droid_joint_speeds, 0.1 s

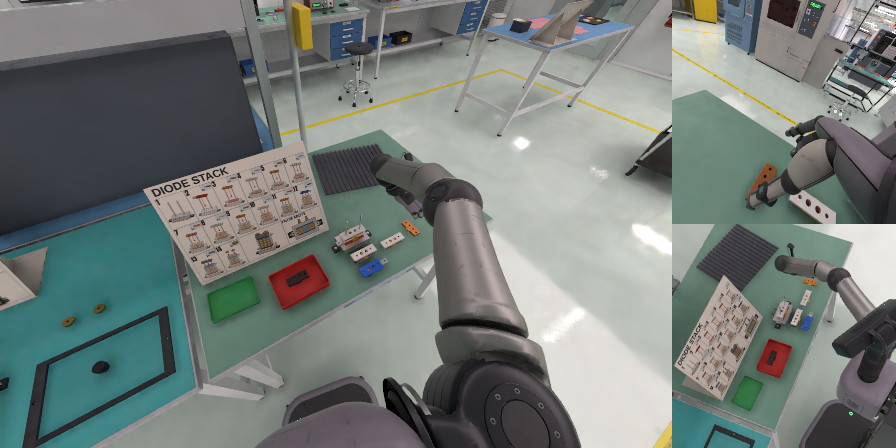R joints 94 32 40 45 99 95 2, 517 -425 97, 13 -46 -88, -97 -26 0, 60, tips 12 -10 103, 13 88 104, 6 37 63, -9 34 55. Torso joints 802. Base. Head -18 52. Camera 123 -25 668, 58 -19 -79, -31 -95 0

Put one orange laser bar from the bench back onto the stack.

[0.07, -0.02, -0.11, 0.05, 0.09, -0.01, 0.01, 0.25, 0.000, 0.000, 0.000, 0.000, 0.000, 0.000, 0.000, 0.000, 0.000, 0.000, 0.000, 0.000, -0.095, 0.000, 0.000, 0.00, 0.00, 0.00]
